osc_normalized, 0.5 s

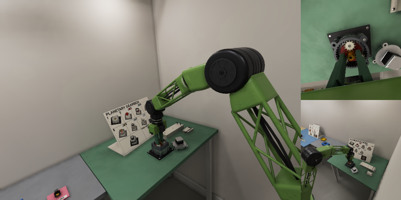R 815 135 59, 0 0 -100, 34 -94 0, 25. Camera 112 462 548, 89 -38 -26, -42 -90 -11

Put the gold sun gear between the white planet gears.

[0.000, 0.000, 0.007, 0.000, 0.000, 0.000, 0.23]
